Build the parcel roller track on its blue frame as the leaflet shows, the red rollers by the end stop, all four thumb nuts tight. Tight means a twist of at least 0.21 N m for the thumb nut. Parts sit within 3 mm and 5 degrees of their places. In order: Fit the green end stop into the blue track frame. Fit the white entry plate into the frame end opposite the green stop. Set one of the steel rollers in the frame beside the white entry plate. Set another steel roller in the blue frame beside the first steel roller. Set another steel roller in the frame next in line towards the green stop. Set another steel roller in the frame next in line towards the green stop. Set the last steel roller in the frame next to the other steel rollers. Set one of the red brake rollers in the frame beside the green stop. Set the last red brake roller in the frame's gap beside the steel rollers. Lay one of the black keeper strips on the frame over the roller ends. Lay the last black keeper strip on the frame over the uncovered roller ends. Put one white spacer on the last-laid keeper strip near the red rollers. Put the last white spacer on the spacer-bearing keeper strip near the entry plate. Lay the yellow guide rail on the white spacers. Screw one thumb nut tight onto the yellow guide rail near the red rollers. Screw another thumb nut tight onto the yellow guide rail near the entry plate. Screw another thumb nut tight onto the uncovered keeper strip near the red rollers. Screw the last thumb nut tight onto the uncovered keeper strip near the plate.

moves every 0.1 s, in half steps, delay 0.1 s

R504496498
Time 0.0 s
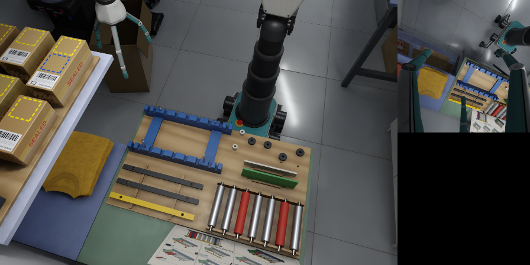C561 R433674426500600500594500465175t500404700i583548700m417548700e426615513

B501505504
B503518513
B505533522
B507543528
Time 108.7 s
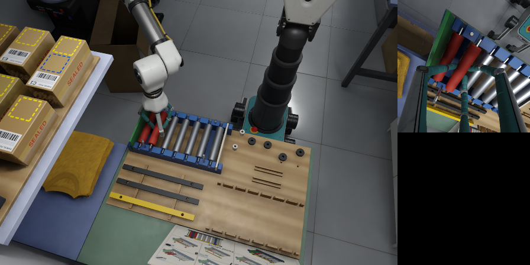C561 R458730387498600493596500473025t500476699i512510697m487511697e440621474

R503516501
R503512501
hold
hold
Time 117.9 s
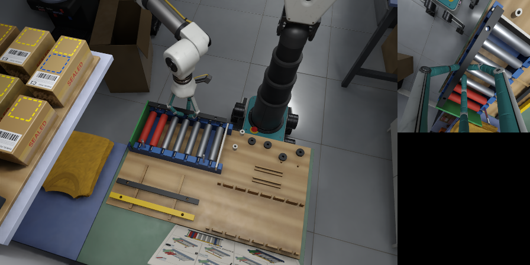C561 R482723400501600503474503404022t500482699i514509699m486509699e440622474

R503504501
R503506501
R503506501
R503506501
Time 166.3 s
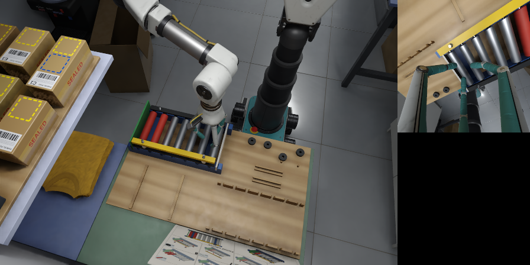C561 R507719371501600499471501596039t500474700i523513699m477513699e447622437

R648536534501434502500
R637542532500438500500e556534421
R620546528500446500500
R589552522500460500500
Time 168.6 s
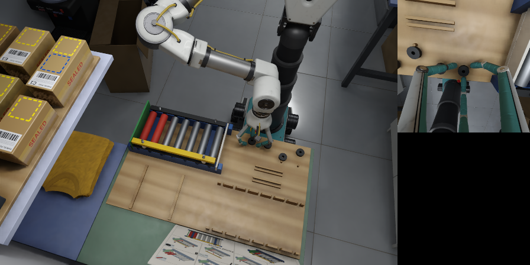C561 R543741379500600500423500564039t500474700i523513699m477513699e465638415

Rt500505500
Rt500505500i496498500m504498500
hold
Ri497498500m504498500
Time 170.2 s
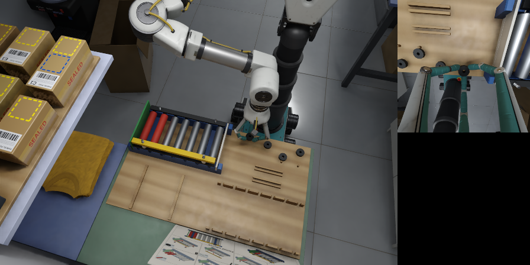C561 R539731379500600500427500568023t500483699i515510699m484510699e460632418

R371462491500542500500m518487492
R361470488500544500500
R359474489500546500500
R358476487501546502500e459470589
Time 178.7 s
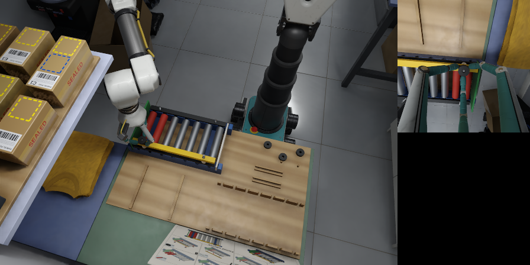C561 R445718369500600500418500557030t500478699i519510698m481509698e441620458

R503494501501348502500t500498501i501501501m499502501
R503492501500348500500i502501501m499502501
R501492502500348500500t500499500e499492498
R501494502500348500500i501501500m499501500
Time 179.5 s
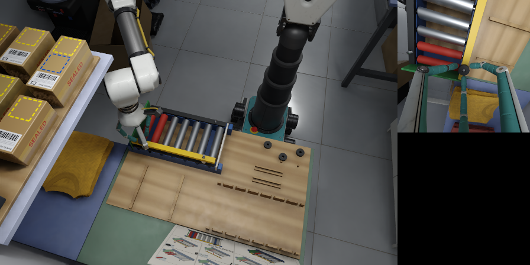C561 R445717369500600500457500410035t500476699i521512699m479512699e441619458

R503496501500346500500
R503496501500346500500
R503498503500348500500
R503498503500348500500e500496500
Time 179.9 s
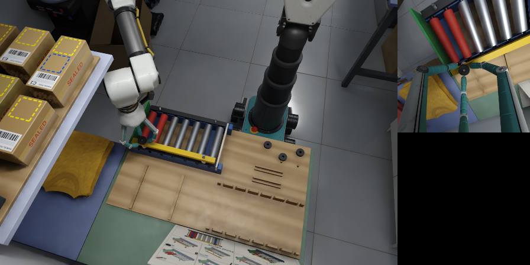C561 R445717369500600500543500410035t500476699i521512699m479512699e441618458

R503498501498348501500
R503496501498348501500
R503496501498348501500
R501496502501348502500e501498497
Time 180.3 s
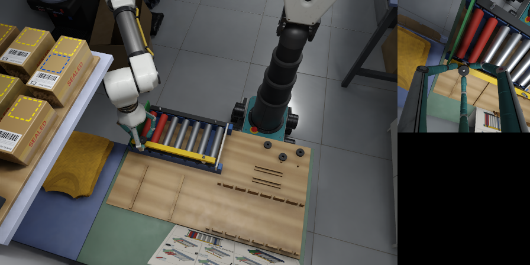C561 R445717369501600499597499475035t500476699i521512699m479512699e441618458

R503496501501348502500
R503496501501348502500
R503498501500348500500e500496496
R503498501500348500500
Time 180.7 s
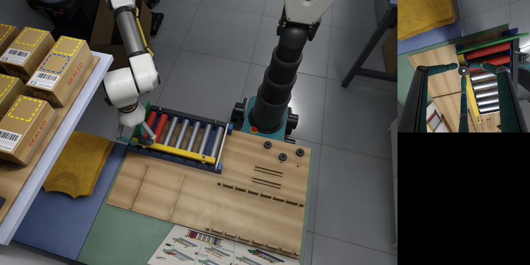C561 R445717369500600500581500558035t500476699i521512699m479512699e441618457

R503498501500348500500
R503496501500374500500
R503496503500420500500
hold
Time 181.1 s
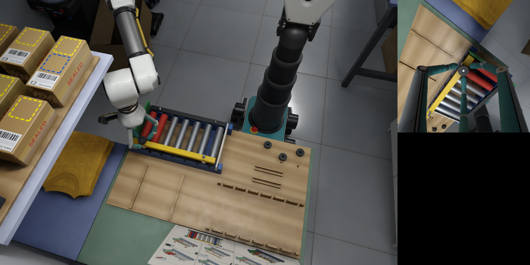C561 R445717369500600501510499600035t500476699i521512699m479512699e441617457

hold
R503498501
hold
Rt500502500i498499500m502499500
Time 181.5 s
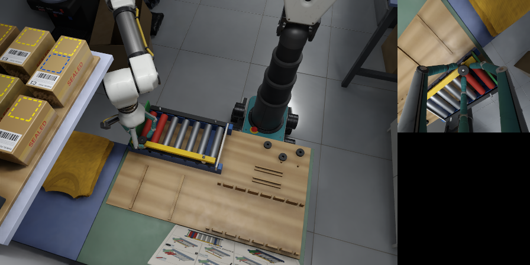C561 R445717369500600501494499600035t500476699i521512699m479512699e441617457

Rt500504500i496498500m504498500
hold
Rt500504500i496498500m504498500
R503496501500510500500t500501500i499499500m501499500
R503496501500550500500t500507498i491495497m509495497e500496500
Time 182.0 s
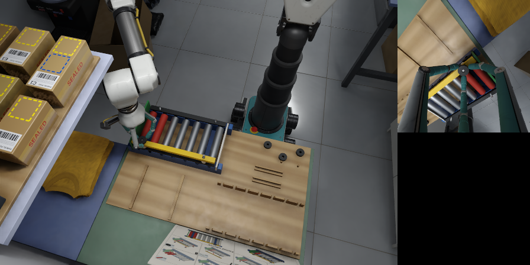C561 R445717369500600501494499600027t500479699i517510699m483510699e441617457

R503496501498598501500t500511497i486492495m514491495
R503496501498632501500t500509497i488494496m511493496
R503496501500646500500t500509497i486493495m512490495
R503496501500650500500i485493495e500502500
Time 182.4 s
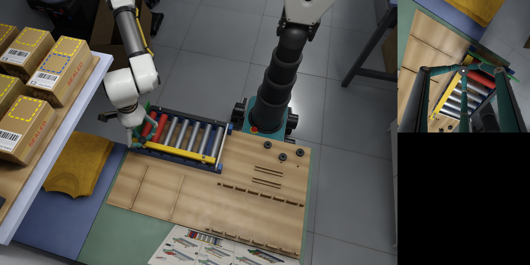C561 R445717369500600500537500593024t500482699i516509699m485511699e441617457

R503496501500652500500t500510497i484493495m513489495
R503496501500652500500t500511497i483492494m515488494
R503496501500654500500t500512496i481491493m517487493e500502500
R503496501500654500500t500513496i480490492m518486492
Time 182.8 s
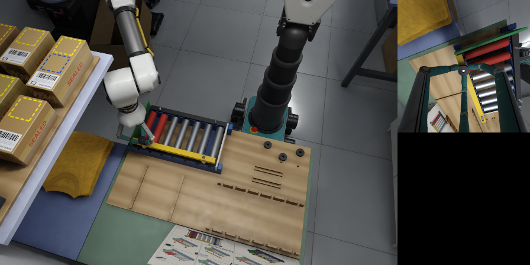C561 R445717369501600500595500532023t500482698i516509699m485510699e441618458

R503496501500652500500
R501496502500652500500i479491492m517486492e500502500
R501496502500652500500
R501496502500652500500
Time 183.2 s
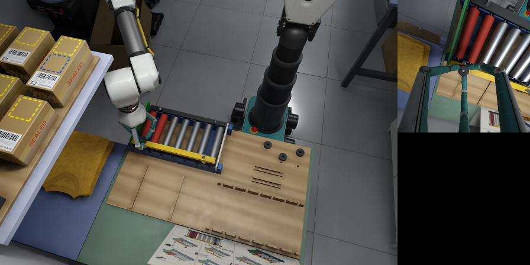C561 R445717369500600499585499448023t500482698i516509699m485510699e441618458

R501496502500652500500
R501496502500654500500e500498496
R501496502500654500500
R501496502500654500500
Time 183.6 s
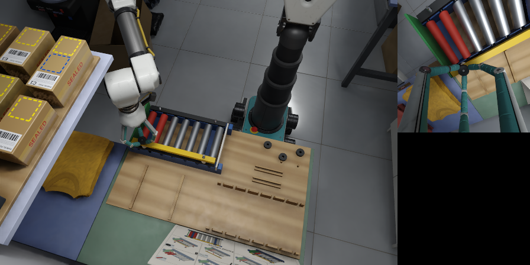C561 R445717369500600499514500401023t500482698i515510699m486510698e441619458

R502496504500652500500
R502496504500652500500
R502496504500652500500m516485493e501504497
R502496504500652500500
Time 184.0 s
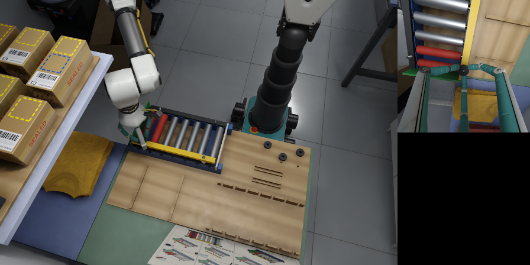C561 R445717368500600500433500426023t500482698i515510699m486510698e441619457

R502496504500652500500
R502498504500652500500e500500496
R502496504500654500500
R503496503500654500500
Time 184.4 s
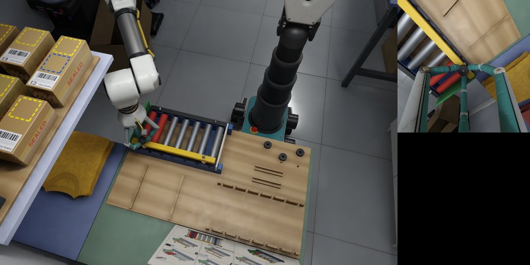C561 R445717368500600500400500505023t500482698i515509699m485509698e441620457

R503496503500646500500i482490493
R503496503500604500500
R503496503500556500500
Rt500509498i488493496m510490496
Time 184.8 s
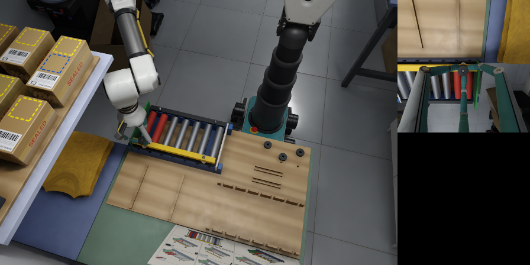C561 R445717369500600500435500576023t500481699i514509699m485509699e441620458

hold
Rt500509497
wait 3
R505496502
hold
hold
R505496502t500505499i494496498m505495498
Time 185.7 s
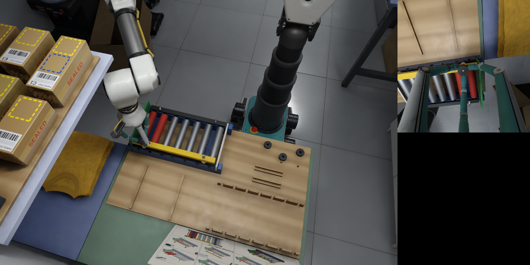C561 R445717369500600500442500581024t500481699i516509699m485509699e441620458

Rt500499500i499500500m500500501
R505496502500498500500i501500500m499500500
R505496502500490500500t500498500i501501500m498500500
R505498502500450500500t500498500i501501500m498501500
R503498501500404500500t500498500m498501500e500496496
R503498501500368500500t500499500i500500499
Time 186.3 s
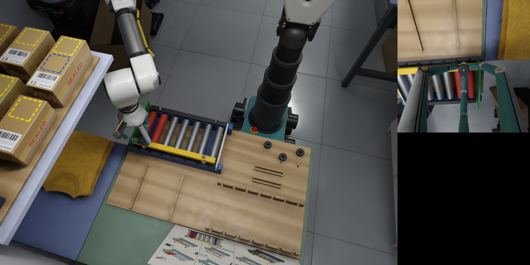C561 R445717369500600500430500572029t500478699i518511700m483510699e441620458

R503496501500354500500i500500499
R503496501500350500500i502501500m498501500
R503496501500348500500e500496500
R503496501500348500500
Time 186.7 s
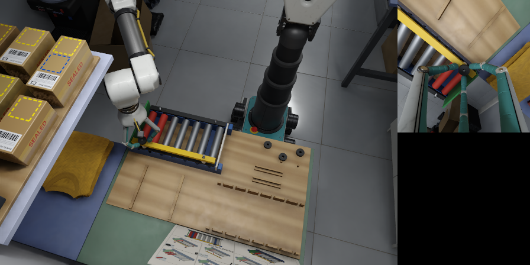C561 R445717369500600501400500497032t500477699i519512699m481511699e441620457

R503496501500348500500t500499500
R503498503500348500500i501500500m499500500
R503498503500348500500e500496500
R501498502500348500500
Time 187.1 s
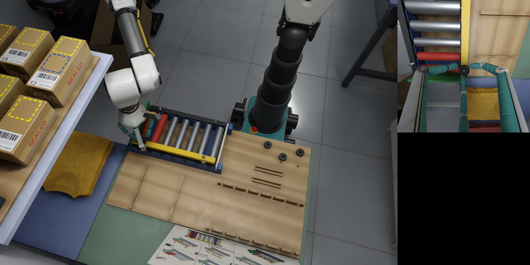C561 R445717369500600500439500421034t500476699i520512699m480512699e441619457

R503496501500348500500
R503498501500348500500
R503498501500348500500e500498500
R503498501500348500500
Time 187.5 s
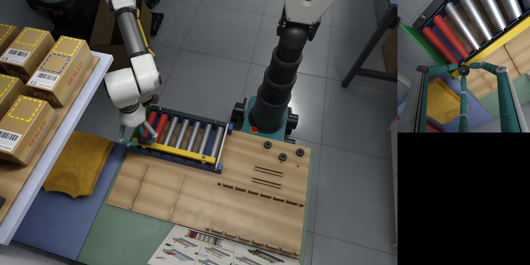C561 R445717369500600500521500402034t500476699i521512699m479512699e441619458

R503496501498348501500
R503496501500348500500e500496500
R501496502500348500500
R503496501500348500500
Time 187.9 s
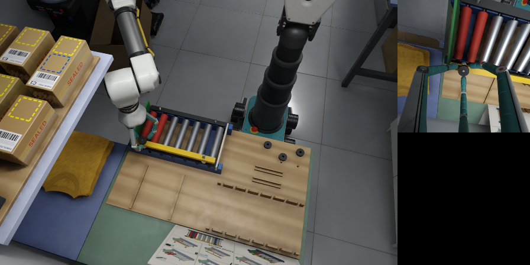C561 R445717369500600500589500454034t500476699i521512699m479512699e441618458

R503498501500348500500e500496500
R503498501498348501500
R503496501498348501500
R503496503500348500500
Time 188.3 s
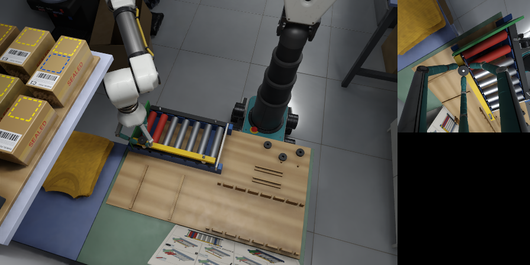C561 R445718369501600500592499539034t500476699i521512699m479512699e441618457

R503496501501348502500e501498497
R503498501500348500500
R503498501498354501500
R503498501500396500500e500494500
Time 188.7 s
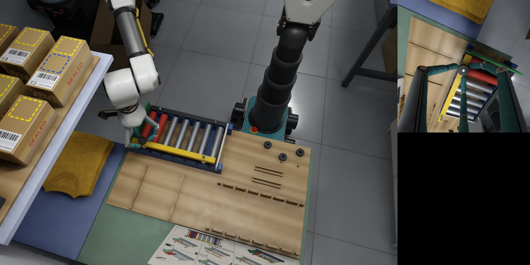C561 R445717369501600500529499596034t500476699i521512699m479512699e441618457

R503496503500442500500
R503496501
hold
hold
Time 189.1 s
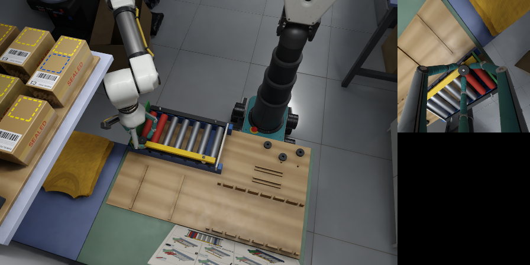C561 R445717369501600501494499600034t500476699i521512699m479512699e441617457

hold
R503496501498502501500t500503500i496498500m504498500
hold
Rt500503500m504498500
R503496501500510500500t500503500i497498500m503498500
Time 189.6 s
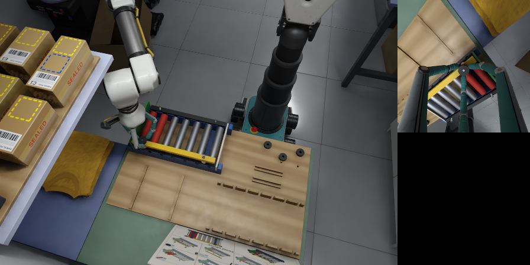C561 R445717369501600500494500600028t500479699i518510699m483510699e441617457

R503498501500552500500t500501500
R503498503500598500500t500505499i492496498m507496498
R503498503500632500500t500508497i486493495m512493495
R503498503500646500500t500510497i485493495m514491495e500502500
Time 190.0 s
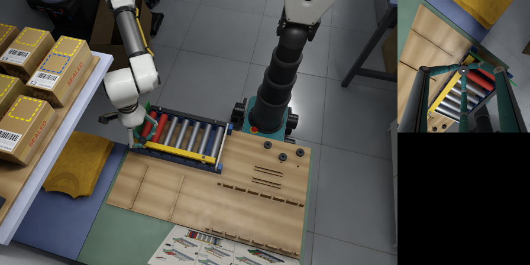C561 R445717369501600500528500596025t500480699i517508700m484510699e441617457

R503498501500650500500i485494495
R503496501500652500500t500511497i483494494m515490494
R503496501500652500500t500512496i481493493m518489493
R503496501500652500500t500513496i479492492m519488492e500500500
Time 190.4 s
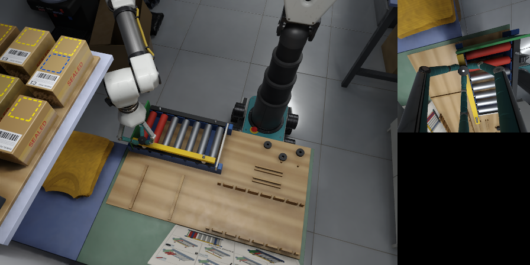C561 R445718369500600499591500542023t500482698i516507699m485509699e441618458

R503496501500652500500
R503496501500652500500m519487492
R503496501500654500500
R503496501500654500500e501504497
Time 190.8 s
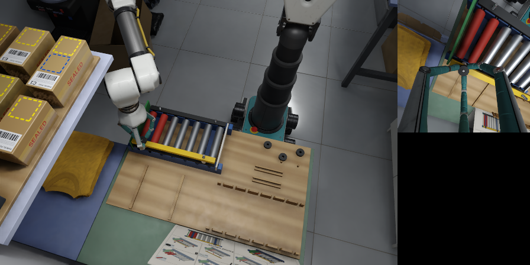C561 R445718369500600499590500457023t500482698i516507699m485510699e441618458

R503496503500654500500
R502496504500652500500
R502496504500652500500e500502500
R502496504500652500500t500509497i482494494m516488493
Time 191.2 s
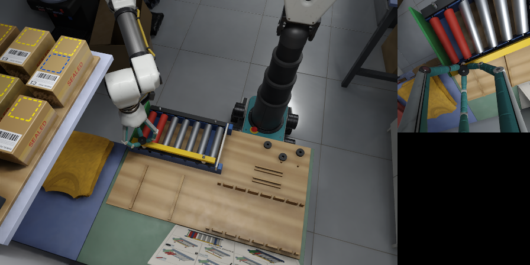C561 R445718369500600500524500403023t500482698i516507699m485510699e441619458

R503496501500652500500t500511497i480493493m518487493
R502496504500652500500t500512496i479493492m519486492e500500496
R502496504500652500500
R502496504500654500500
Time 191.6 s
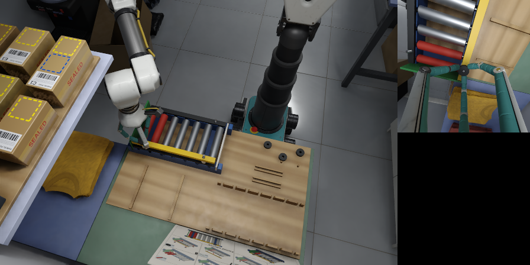C561 R445718369500600500441500419023t500482698i516508699m485510699e441619457

R502496504500654500500
R502496504500652500500
R502498504500652500500e500500500
R503496503500652500500
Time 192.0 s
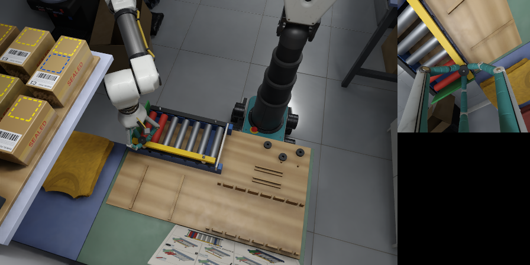C561 R445718368500600500400500494023t500482698i516507699m485510699e441620457

R503496503500654500500
R504496505500644500500
R504496505500604500500
R503496503500556500500
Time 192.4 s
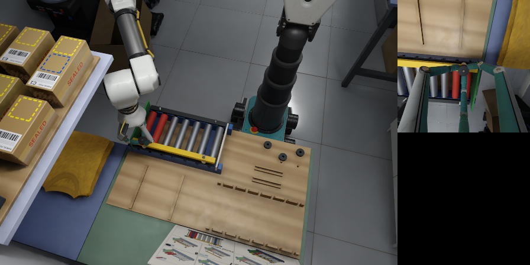C561 R445718369500600500430500572023t500482698i516507699m485509699e441620457

Ri478494492
hold
hold
hold
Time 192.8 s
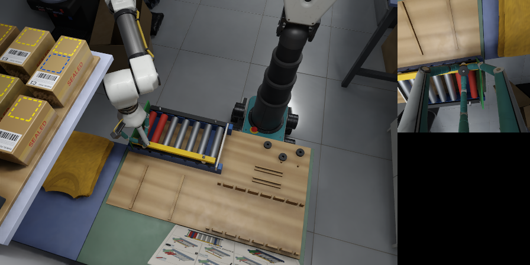C561 R445718369500600500442500582023t500482698i516508699m485509699e441620458

Rt500506498i489497497m510493496
Rt500501500i500499500m501500500
R504496505500498500500t500499500i501500500m499501500
R503496503500490500500t500499500i501501500m499501500
R503498503500450500500t500498500i501501500m498501500
R503498503500404500500t500498500i501502500m498501500e500494496
R503498503500368500500
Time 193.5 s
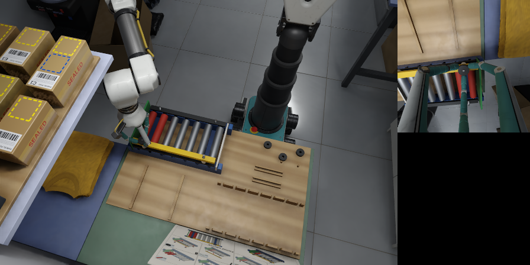C561 R445718369501600500436500577028t500479698i518509699m483510699e441620458

R503496501500352500500
R503496501498348501500i502501500m498501500
R503496501498348501500t500499500e500498500
R503496501500348500500i501501500
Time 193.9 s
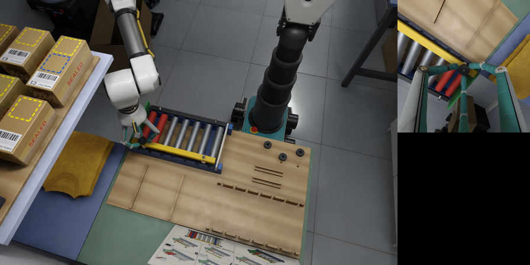C561 R445718369500600501400500508031t500478698i520510699m481511699e441620457

R503496501500348500500t500499501m499500500
R503496501500348500500t500499501i500501500m499500500e500498496
R503496501500348500500
R503496501498348501500t500499500
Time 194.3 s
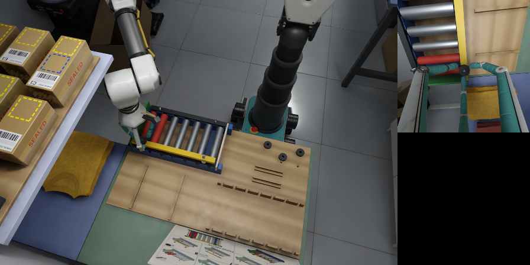C561 R445718369500600500430500429034t500477699i521511699m479512699e441619457

R503498501500348500500e500496500
R503498501500348500500
R503496501500348500500
R503496501500348500500
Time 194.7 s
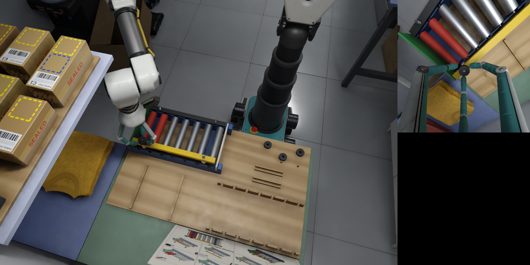C561 R445718369500600500510500401035t500476699i521512699m479512699e441619458

R503496503498348501500e499496503
R503498501498348501500
R503498501498348501500
R503496501501348502500
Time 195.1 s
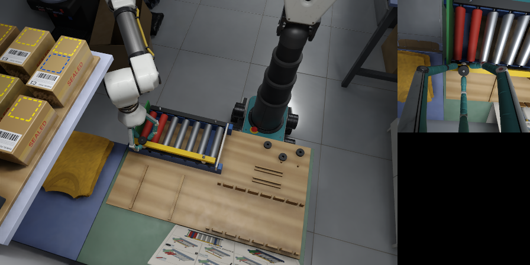C561 R445718369500600499583499444035t500476699i521512699m479512699e441618458

R503496501501348502500e500494496
R503496501501346502500
R503496501500346500500
R503498501500348500500
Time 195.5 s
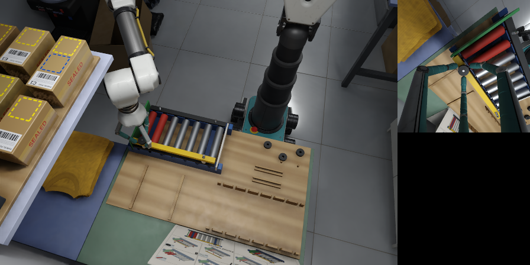C561 R445718369500600500596500529035t500476699i521512699m479512699e441618457

R503498503500348500500e501498497
R503498501500348500500
R503496501498356501500
R503498501498396501500
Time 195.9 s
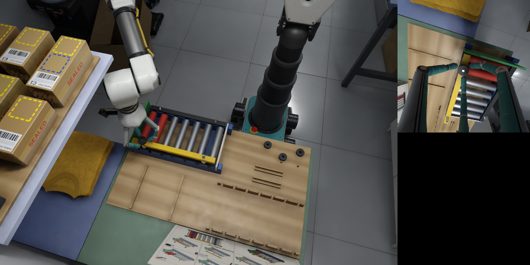C561 R445718369501600500539499592035t500476699i521512699m479512699e441617457

hold
R503496501500480500500
R503496501
hold
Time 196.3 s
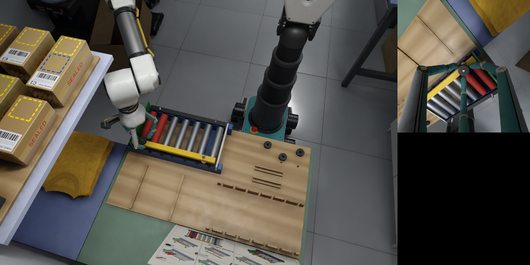C561 R445718369500600500495500600035t500476699i521512699m479512699e441617457

hold
Rt500504500i496498500m504498500
hold
Rt500504500i496498500m504498500
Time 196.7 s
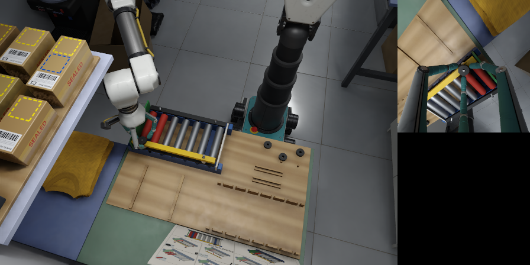C561 R445718369501600500494500600031t500478699i519511699m481511699e441617457

R503498503500510500500t500501500i499500500m501500500
R503498503500550500500t500506498i492496497m507496497
R503498503500598500500t500509497i488493496m511494496e499496498
R502498504500632500500t500507498i491495497m507495498
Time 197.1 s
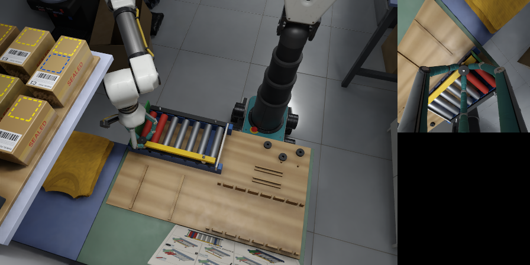C561 R445718369501600500509500600025t500480699i517509699m485510698e441618457

R503496503500646500500t500507498i489496497m508494498
R503496503500650500500t500509498i487496496m510493497
R503496501500652500500t500511497i485495495m513492495
R503496501500652500500t500512496i483493494m515490494e500502500
